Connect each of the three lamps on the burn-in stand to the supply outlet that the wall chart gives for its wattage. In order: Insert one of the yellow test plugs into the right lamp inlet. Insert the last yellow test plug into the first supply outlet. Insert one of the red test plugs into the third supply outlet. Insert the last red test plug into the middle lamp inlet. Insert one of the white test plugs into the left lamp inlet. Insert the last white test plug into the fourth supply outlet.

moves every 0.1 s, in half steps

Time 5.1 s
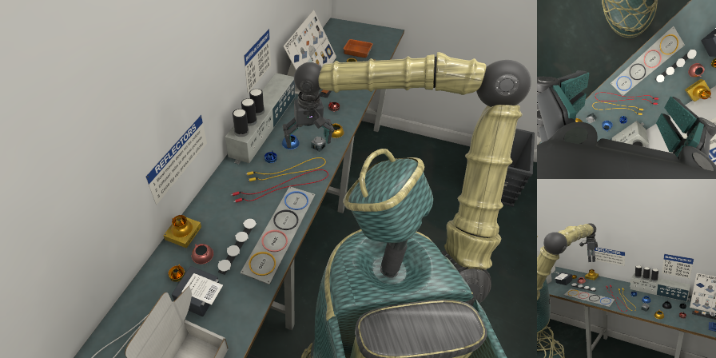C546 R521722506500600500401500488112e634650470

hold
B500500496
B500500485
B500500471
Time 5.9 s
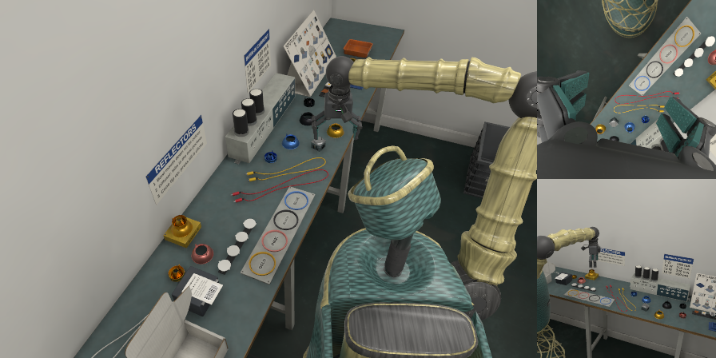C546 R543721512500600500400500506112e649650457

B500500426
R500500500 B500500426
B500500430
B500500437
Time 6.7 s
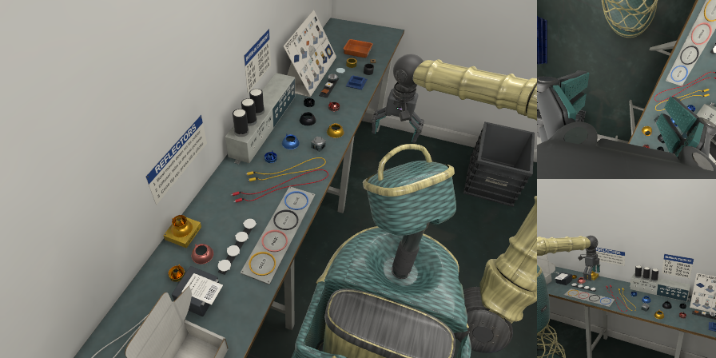C546 R591721512499600500408499540112e671650424

R496500501 B506500500
B518500514
B533501526
R500504510 B546501535
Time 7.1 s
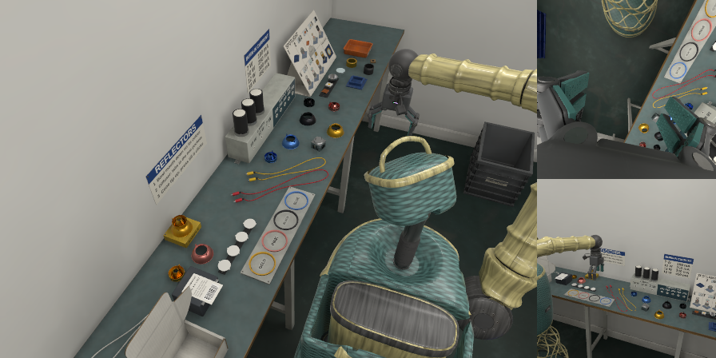C546 R588721522500600501406499535112e672650434

R498504508 B553502538
B553502539
B548502535
B538501526
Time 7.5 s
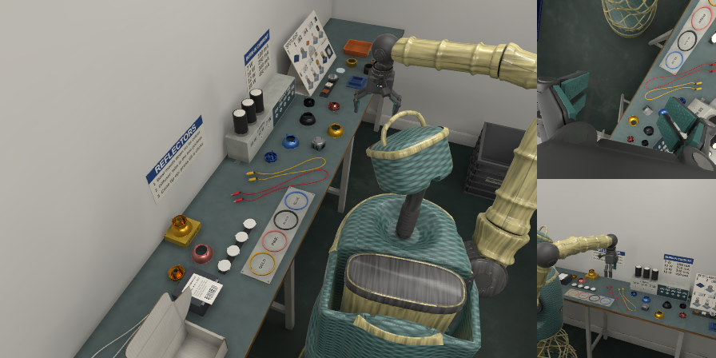C546 R580722542500600500403500526112e672650466

B523500515
R502496492 B508500507
R500494490 B501500508
B499500516
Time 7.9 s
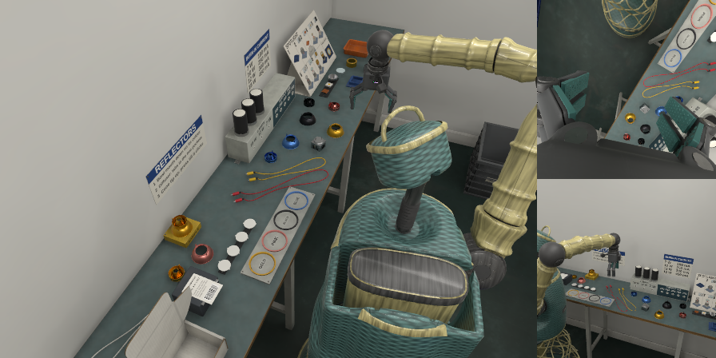C546 R577721546500600500402500522112e672650475

B499500525
R497504505 B499500533
B498500541
B498500549
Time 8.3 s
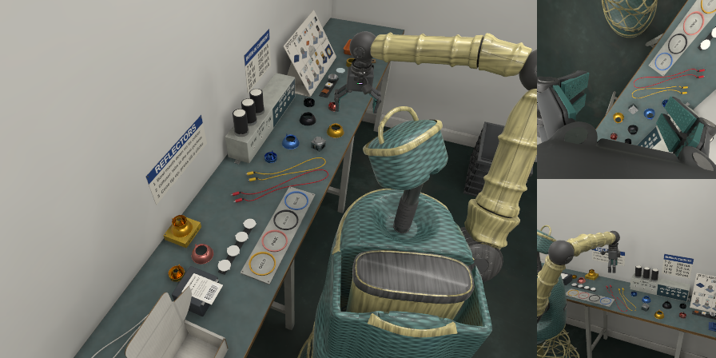C546 R562721546500600500401500512112e665650483

R498500500 B498500556
B498500562
R498500500 B498500568
B498500573
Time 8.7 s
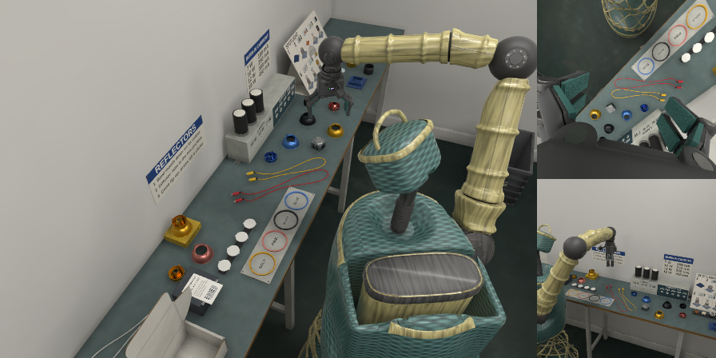C546 R537721540500600500400500492112e651650497

B498500577
R498500500 B497500580
B497500582
B498500583
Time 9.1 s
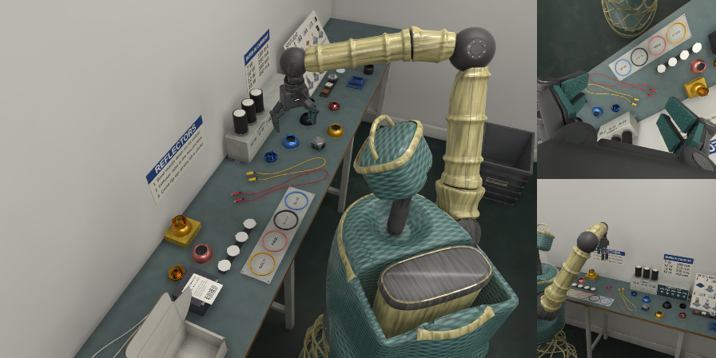C546 R511722527500600500404500472112e629650511

B498500584
B497500583
B497500581
B498500578
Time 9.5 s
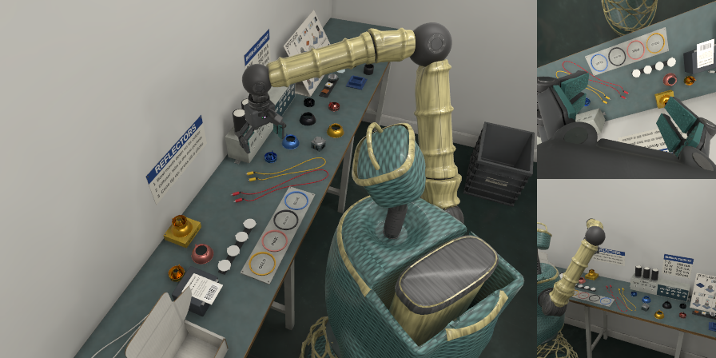C546 R482721504500600500415500447112e603650520

B498500575
B498500570
B498500565
B498500559
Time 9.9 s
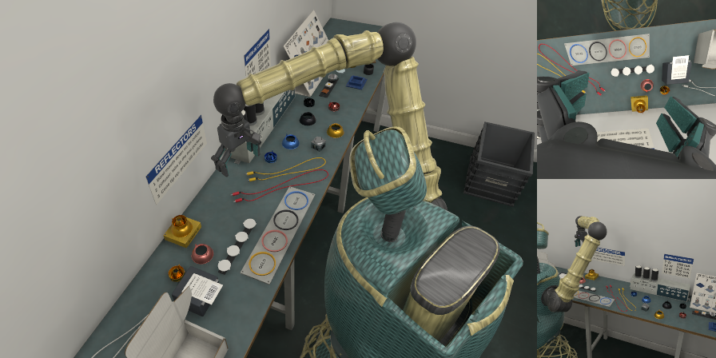C546 R465722481500600500428500430112e580650522

B498500552
B499500544
R502500500 B499500536
R501500502 B499500528
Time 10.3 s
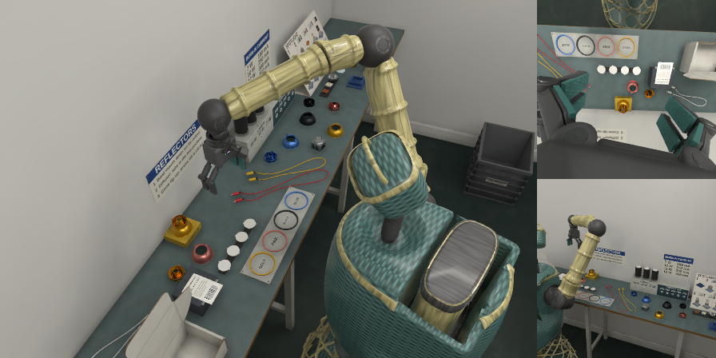C546 R457722467500600500437500422112e565650521

B499500520
B500500511
R501500502
hold
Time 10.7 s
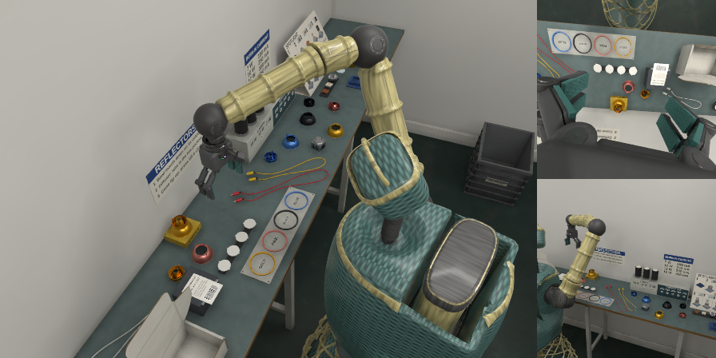C546 R456722463500600500440500420112e561650520

hold
hold
R499500498
hold
hold
